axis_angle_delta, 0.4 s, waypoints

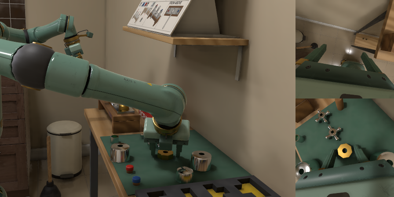R 611 -401 18, 22 53 -82, 93 -37 0, 56. L 473 308 120, 34 0 -94, 0 -100 0, 110. Base. Camera 298 -1183 385, 30 92 -25, 95 -30 4

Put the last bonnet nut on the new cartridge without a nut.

right position: 0.0 0.1 0.0; gripper: 3.2
left position: 0.1 0.0 0.0
base: 0.0 0.1 0.0
